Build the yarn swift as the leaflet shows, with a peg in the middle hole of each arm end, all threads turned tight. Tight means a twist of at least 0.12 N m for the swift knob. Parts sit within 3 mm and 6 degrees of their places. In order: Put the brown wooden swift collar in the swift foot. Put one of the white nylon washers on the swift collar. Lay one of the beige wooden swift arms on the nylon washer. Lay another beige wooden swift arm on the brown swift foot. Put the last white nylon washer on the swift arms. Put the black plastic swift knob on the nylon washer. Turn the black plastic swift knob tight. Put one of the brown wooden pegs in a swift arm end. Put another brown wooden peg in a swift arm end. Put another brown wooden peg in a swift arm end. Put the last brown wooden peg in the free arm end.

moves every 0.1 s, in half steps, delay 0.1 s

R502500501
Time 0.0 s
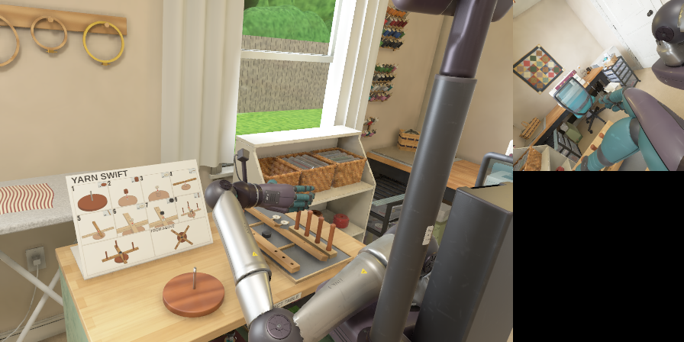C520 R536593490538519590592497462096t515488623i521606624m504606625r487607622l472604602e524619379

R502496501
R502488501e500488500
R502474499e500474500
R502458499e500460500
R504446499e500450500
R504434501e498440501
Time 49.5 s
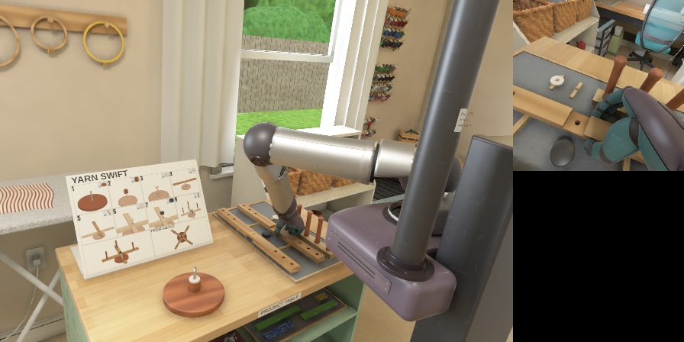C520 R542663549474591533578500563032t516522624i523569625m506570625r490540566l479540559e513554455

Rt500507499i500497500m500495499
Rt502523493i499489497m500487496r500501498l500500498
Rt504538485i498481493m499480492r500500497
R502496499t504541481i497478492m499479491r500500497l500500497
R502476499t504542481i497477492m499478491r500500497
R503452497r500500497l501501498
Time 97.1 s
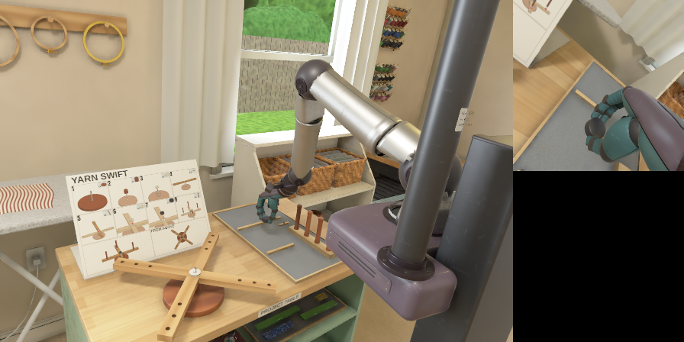C520 R525647544500600500435500576025t515528624i524567625m506567625r490540559l479539553e542517484

R420482388498476499500r500501499l500501499
R420488386498474499500
R420490386500474500500
R420490386500474500500t501526491r499501499l500501499e458486425
R419490384500474500500
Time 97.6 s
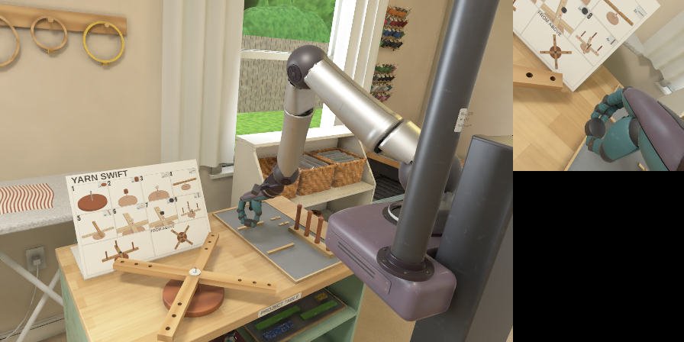C520 R509642523500600500424500564025t515528624i524567625m506567625r490541557l478540552e534511470

R418490386500474500500
R420490386499476502500
R420490386498474499500
R421490384498474499500
R420490386500474500500e477492430
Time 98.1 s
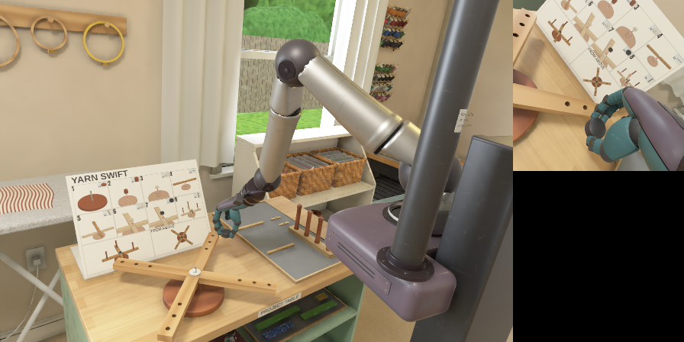C520 R491640499500600500413500550025t515528624i524567625m506568625r490542556l478541551e526508455

R423490389499476502500e479496430
R428490396499478502500
R442492415500482500500
R456492437500486500500
R473494460
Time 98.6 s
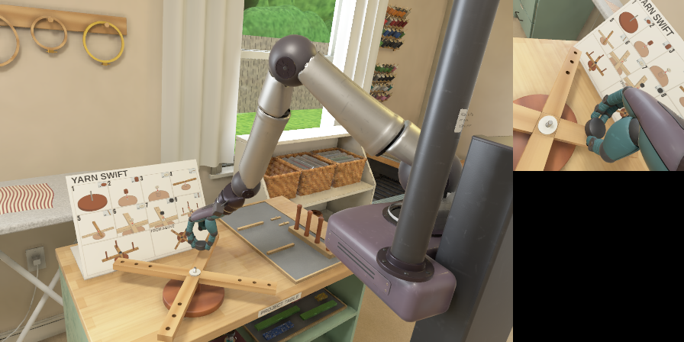C520 R476639478500600500406500535025t515528624i524567625m506568625r490542556l478541551e523506442

R487496478
R495498488499498502500
hold
hold
hold
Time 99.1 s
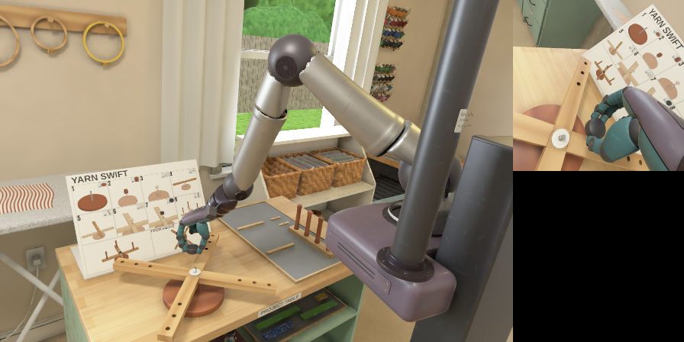C520 R472638473500600500405500531025t515528624i524567625m506568625r490542556l478541551e522506439

R510500476
R520504456
R523508442
R522512446
R516514463
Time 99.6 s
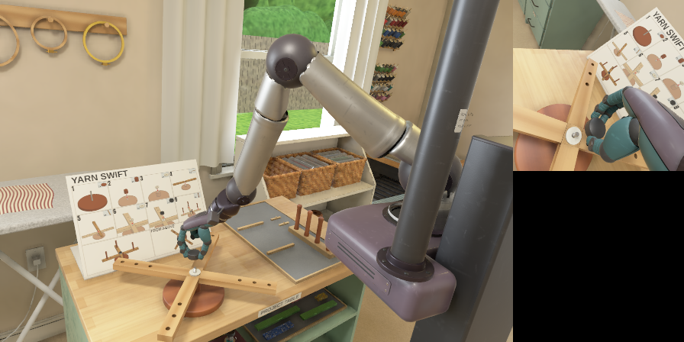C520 R474639466500600500405500531025t515528624i524567625m506568625r490542556l478541551e521506434

R509516480
R506518491
R503518497
R502520499
R502518499
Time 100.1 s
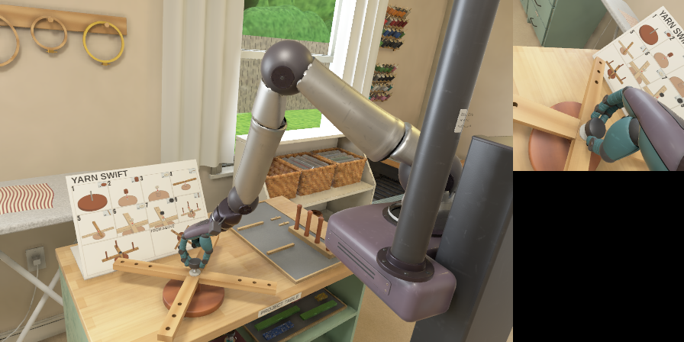C520 R475643463500600500405500531025t515528624i524567625m506568625r490542556l478541551e519509429

R502512499
hold
hold
hold
R502500501501542498500e493512430
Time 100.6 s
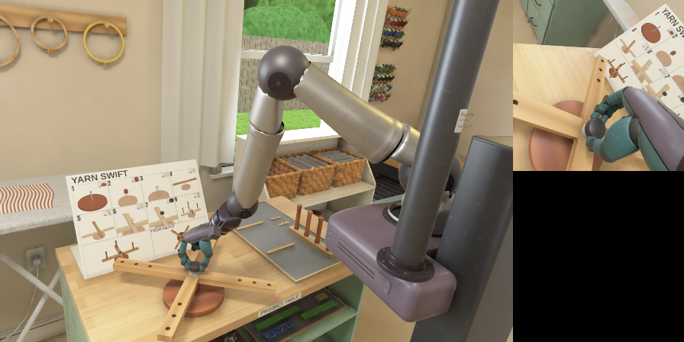C520 R475645463500600500405500531025t515527624i523566625m506567625r490542556l478541551e518512429

R504500501501584498500
R504500501501618498500
R504500501501632498500
R504500499500636500500e523616287
R503500497500636500500
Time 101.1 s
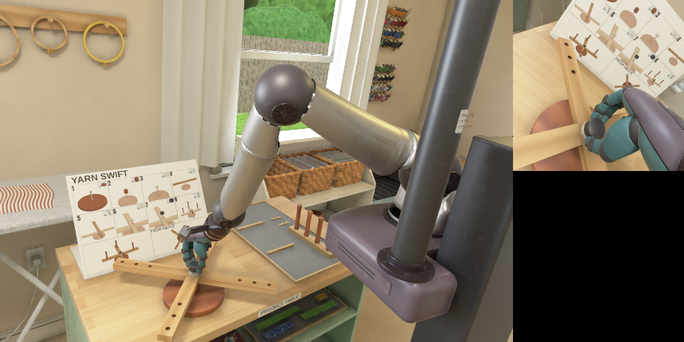C520 R475645463501600500442501581025t516526624i524566625m506566625r490542556l478541551e517518404

R501500496502636501500
R501500496502636501500
R501500498502636501500t499527491m500488495r500501500
R502500499502636499500
R502500499501636498500
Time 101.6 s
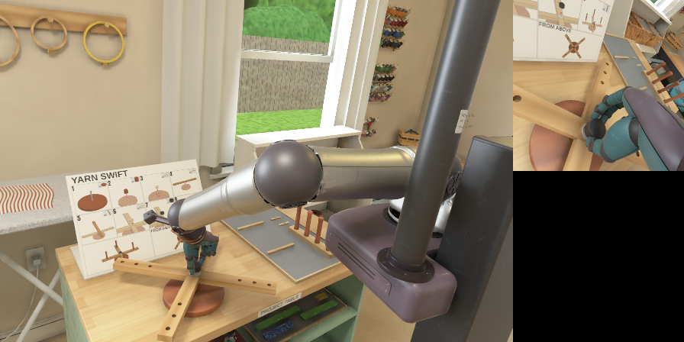C520 R475645463499600500533500595025t514526624i524566625m506567625r490543556l478541551e520543381

R504500499501636498500
R504500499498638499500t504527491
R504500499498638499500
R504500499498636499500
R502500499498630499500
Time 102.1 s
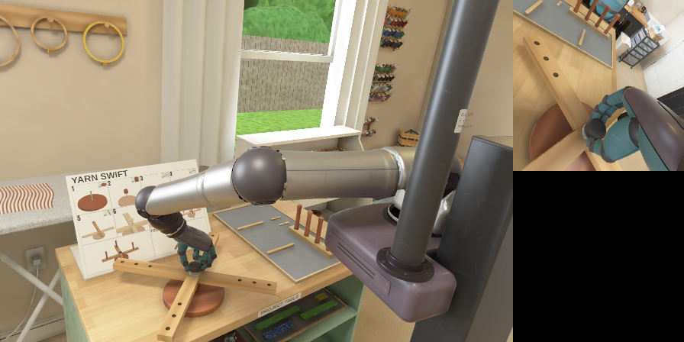C520 R475645463500600501596500528025t513527624i524566625m507567625r490543556l478541551e511552400

R502498501498594499500
R502498499498554499500
hold
hold
hold
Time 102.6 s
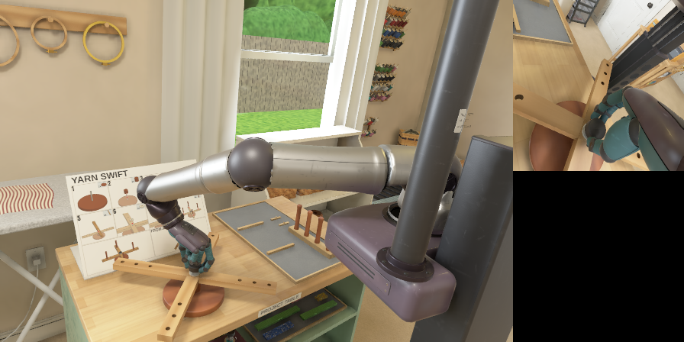C520 R475645463501600501597499478025t514527624i524566625m507567625r490543556l478541551e508553417

hold
Rt502514496i499493498m500493497
Rt501500500i500499500m500499500
Rt500498500i500502500m500502500
R502500501t500496500i500504500m500504500
R502500501t500494500i499506500m500506500r500499502l500499501
Ri499506500m500506500r500498504l501497503
Rt501498500i500503500m500502500r500499503l501498505
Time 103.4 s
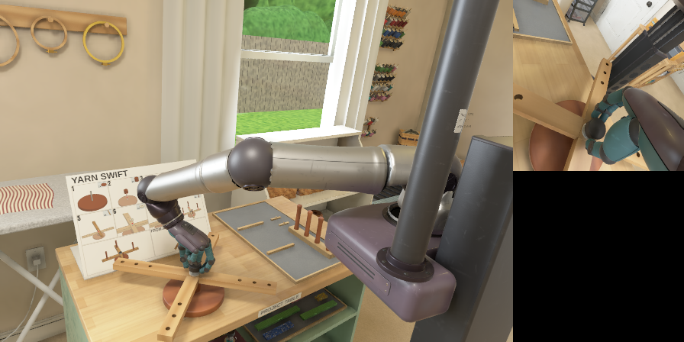C520 R475645463501600500597499477037t514521624i524572625m507573625r490542557l478541551e508553417

Rr500499506
hold
R505498497t500501500r500499505l500500502
R505498497500476500500r500500502e502506476
R503498497500436500500r500500502l500500502
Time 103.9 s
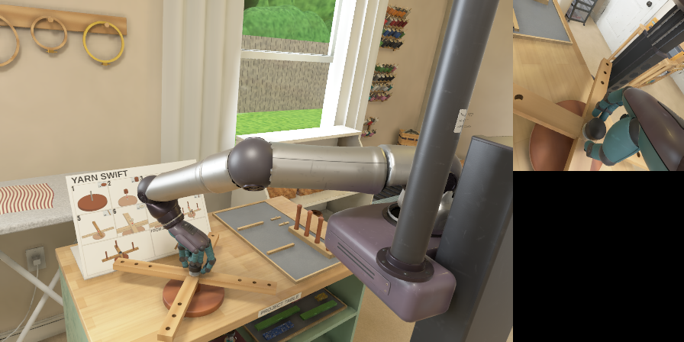C520 R475645463501600500597499477039t515520624i524574625m507574625r490540564l479539556e508553417

R502500499500398500500
R502498499500374500500l501500502e526494377
R502496499500366500500
R502494499500362500500
R502494499502362501500
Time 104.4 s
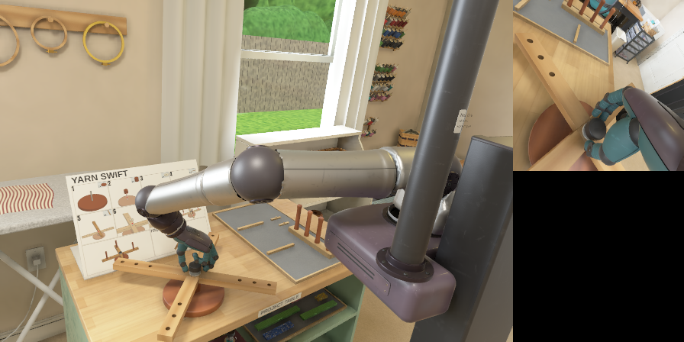C520 R475646463500600499592500540038t515520624i524574625m507574625r490540566l479539559e511552399

R502496499502360499500
R502496499502360499500e546446419
R502496499502362501500
R504498499502362501500
R504498501502362501500
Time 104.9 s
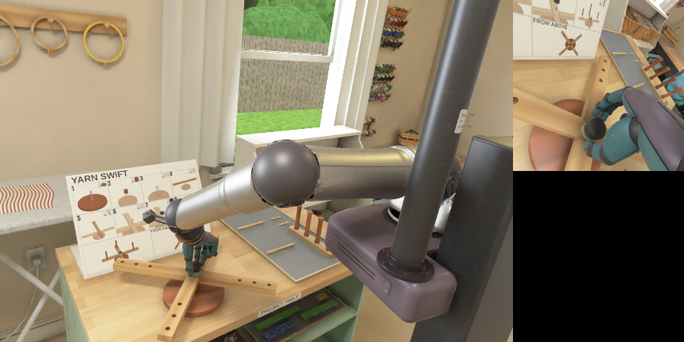C520 R475646463501600499519501598038t515520624i524574625m507574625r490540566l479539559e519542381

R506498502502362501500
R502496499501362502500e478368697
R499494496501362504500
R496492491498364506500e503420734
R496492491497370505500e518448724
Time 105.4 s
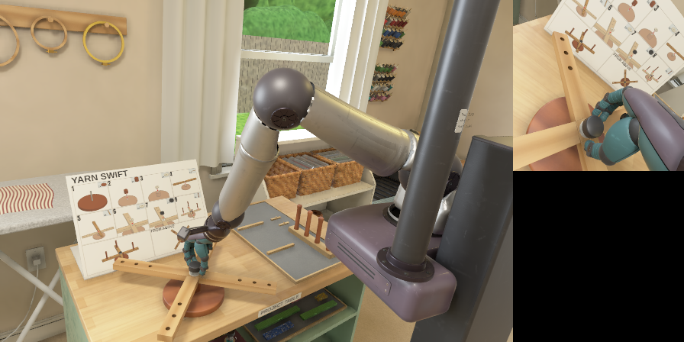C520 R476646464503600501430501572038t515520624i524574625m507574625r490540566l479539559e517517408

R498492491495380505500e530468702
R499494496495388503500e542484689
R499494498495396503500
R499494502497400503500e529510611
R501494502498402501500e504522549
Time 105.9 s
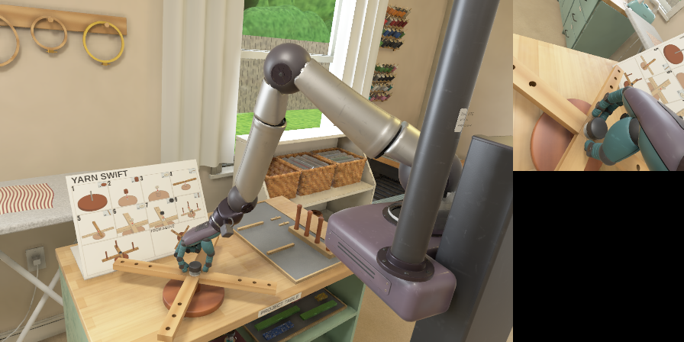C520 R475646462501600501400501496038t515520624i524574625m507574625r490540566l479539559e522511447

R504496501498394499500
R506498500499380498500e474550497
R508500500499370498500
R510500503499364498500
R510500503501364498500
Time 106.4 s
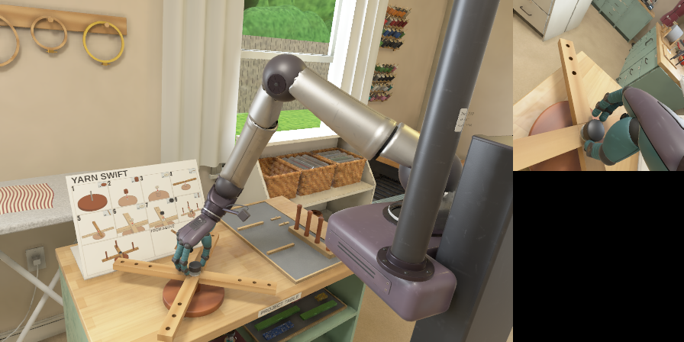C520 R474645462499600500432500426039t515520624i524574625m507574625r490540566l479539559e520517452

R508498502501364498500
R506498502501364498500
R504498501501366498500
R504498501501398498500
R502498501501440498500
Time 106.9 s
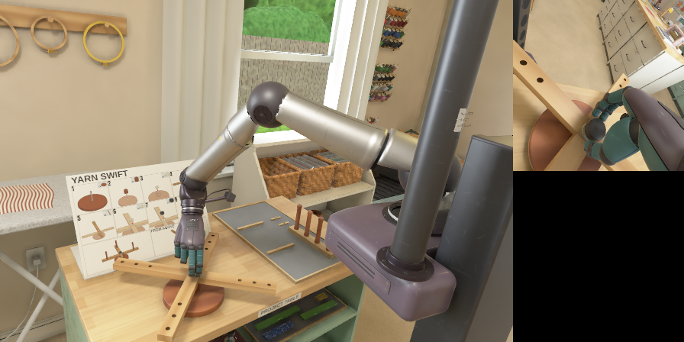C520 R475645463499600500522500402039t515520624i524574625m507574625r490540566l479539559e514532449

hold
hold
hold
hold
R502498499500500500500t500509500i500490500m500491500
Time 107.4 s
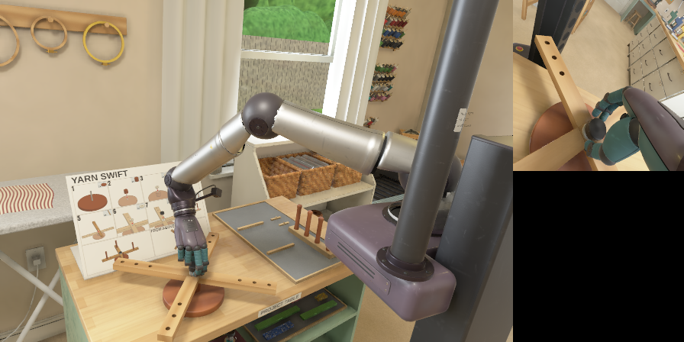C520 R475645463500600500546500411039t515520624i524574625m507574625r490540566l479539559e512536446

Rt500505500i500497500m500498500
Rt500502500i500497500m500499500
Rt500504499i499497499m500498499
Rt501515496i499491498m499492498r500500498l500501498
Rt502525492i498487496m499487496r500500497l500500497
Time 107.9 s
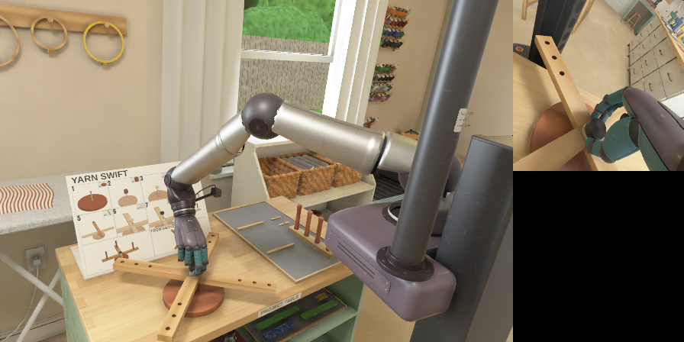C520 R475645463500600500546500411029t515525624i524568625m507569625r490540566l479539559e512536446

R502498499500516500500t503528491i498486496m499487496r500500497l501500497
R502498499500556500500r500500497l501501498
R502498499499596502500t503527491r500500497l501501498
R502498499499622502500r500500497l500500498e526438534
R502498499500632500500i498486496r500500497l500500498
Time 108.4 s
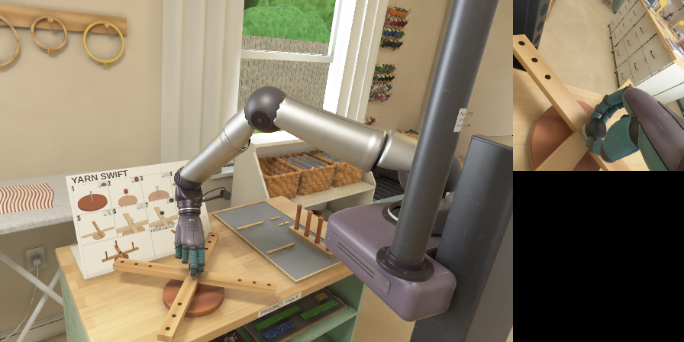C520 R475646463500600500515500401025t515527624i524566625m506567625r490540561l479540555e513533448

R502498499500636500500
R502498499500636500500r500501497l500501498
R500496500500636500500
R502496501500632500500
R502498501502622501500m500490496r500501498l500501499e532448512
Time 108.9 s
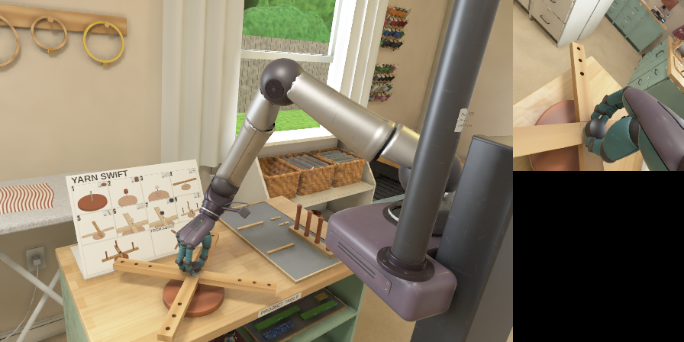C520 R475646463500600500428500431025t515526624i524566625m506566625r490541558l479541552e520518453

R502498501502610501500
R504498499501602498500e495474447
R506500500501602498500t502528490r499502499e465494373
R504498499502606499500e456510321
R504498501504614501500
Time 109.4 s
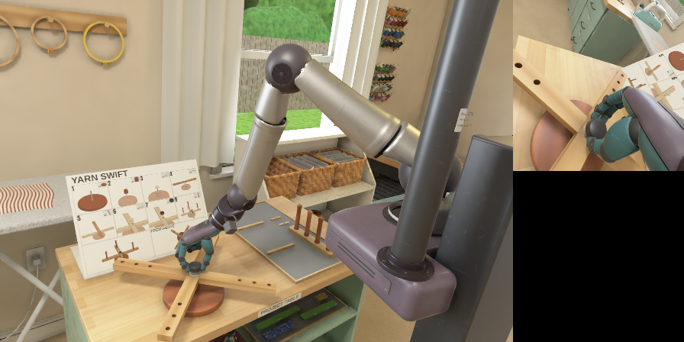C520 R475646463501600498400501502025t513527624i524566625m506567625r490543556l478542551e522511447

R503498503504622501500
R503498503504630501500
R503498503504634499500
R502498501504636499500
R502498499502636501500e526632306
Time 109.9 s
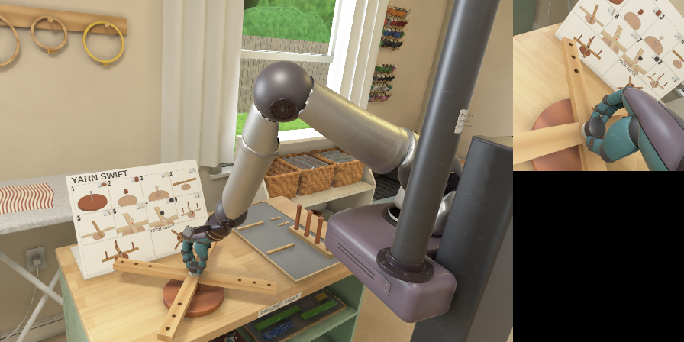C520 R475646463501600499438501579024t516527624i524567625m506566624r490543556l478542551e517517407

R501496496502636501500
R501498498504636501500
R501498498504636499500
R501498498502636499500
R502498501502636499500
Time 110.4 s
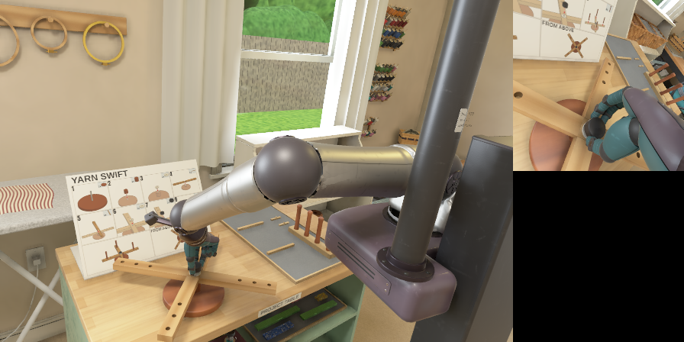C520 R475646463499600499530501595024t515527624i524567625m506566624r490543556l478542551e520542381

R502498501501636498500
R502498501501636498500
R504498501499636498500
R504498501499636498500
R504498501499632498500
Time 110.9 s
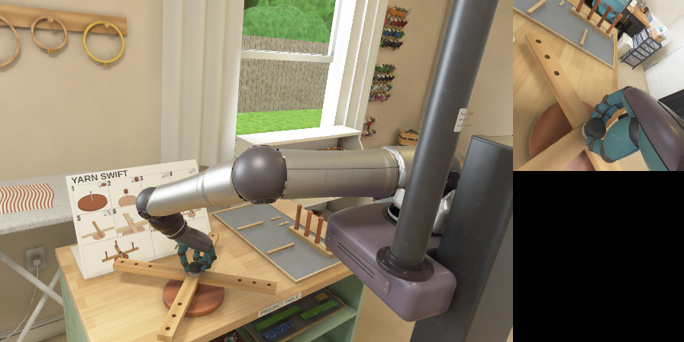C520 R475646463499600501596501529024t514527624i524567625m506566624r490543556l478542551e511552400

R504498501499598498500
Re495512552
hold
hold
hold
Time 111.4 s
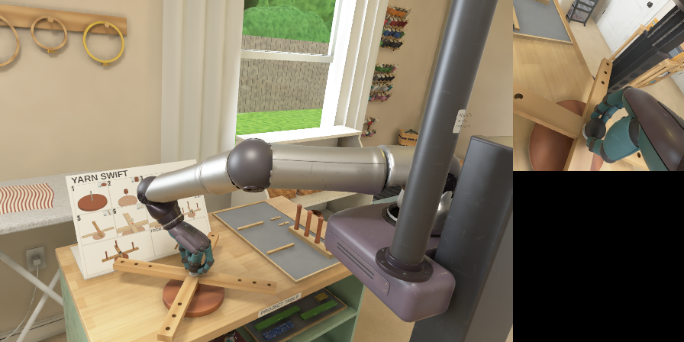C520 R475646463501600500597499477024t514527624i524566625m506566624r490543556l478542551e508554417

hold
Rt502515496i499492498m500495498
Rt500501500i500499500m500499500
Rt500498500i500502500m500502500
Rt500497500i500504500m500504500
R502498501t500495500i500507500m500507500r500499502l500499502
Rt501496500r500498504l501498503
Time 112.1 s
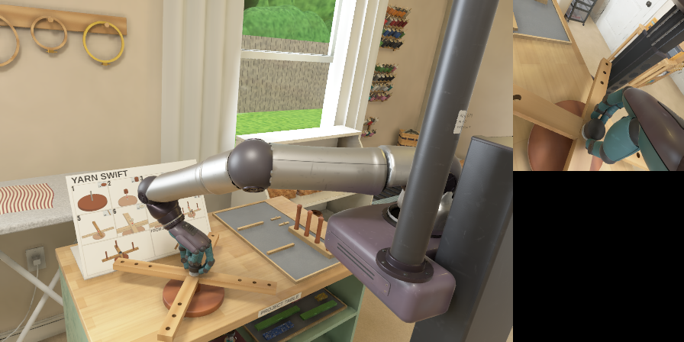C520 R475646463501600500597499477030t514523624i524568625m506568624r490543556l478542551e508554417

Rr501496505l501498505
Rt501500500m501501501r500499505
R502498501500480500500r500500504
R502500499499436502500r500501503l500500502
R502500499499394502500r500500502
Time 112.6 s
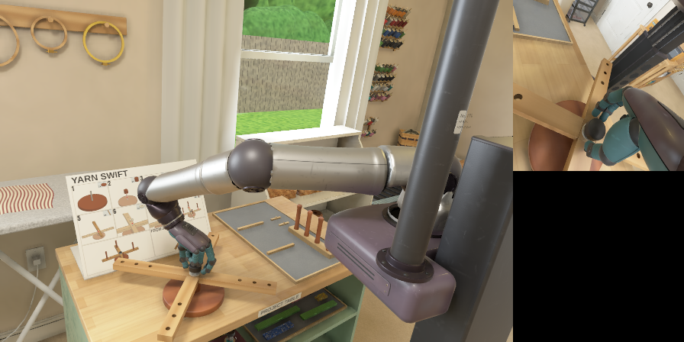C520 R475646463501600500598499479039t515520624i524574625m506573625r490541562l479539556e508554416

R501498496500368500500r500500502l500500502e527488371
R501496498502356501500r500500502
R502494499502352499500l501500501
R502494501502350499500
R502494499502350499500
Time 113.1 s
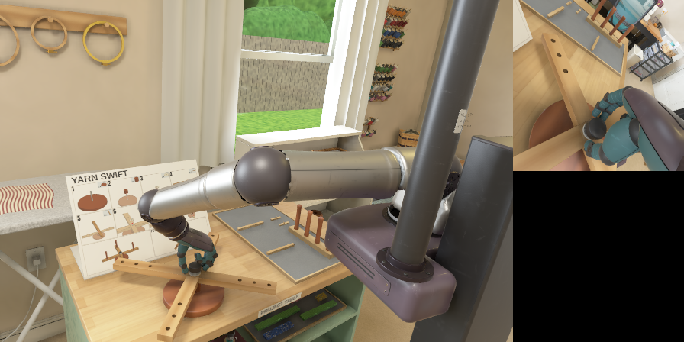C520 R475646463499600499580501560039t515520624i524574625m507573626r490541566l479539559e513550394

R502496499502352501500
R502496499502352501500
R504498499502352501500
R504498499502350501500
R504498499502352501500
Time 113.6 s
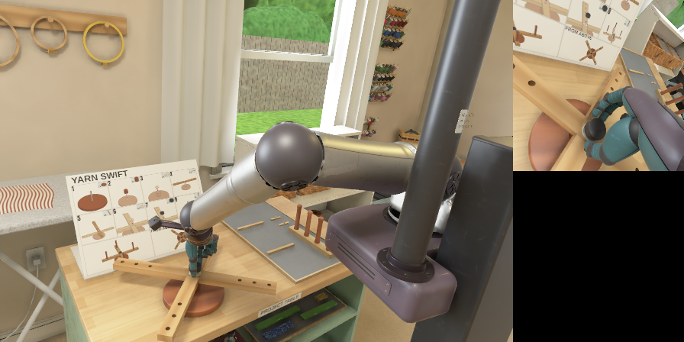C520 R475646463501600499489501599039t515520624i524574625m507573626r490541566l479539559e519534384

R501494496501354502500
R498492491498358506500e497412733
R496490491497366505500e514440725
R496492491495374505500e528464710
R500494494495382503500e540480696
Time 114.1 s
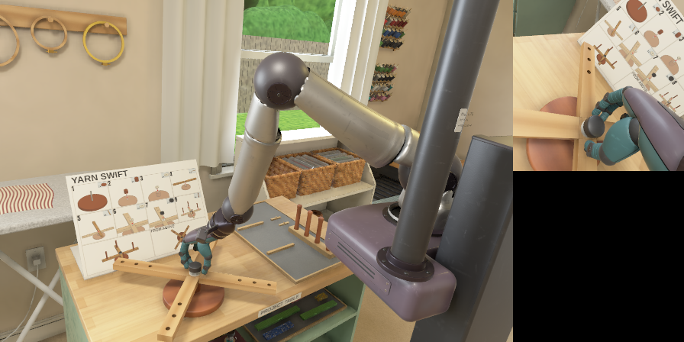C520 R476646464503600502410502544039t515520624i524574625m507573626r490541566l479539559e517513423

R499492498495388503500
R500492500497392503500e522512605
R501494502497384503500e499532545
R504498499498370501500
R509500498499360498500
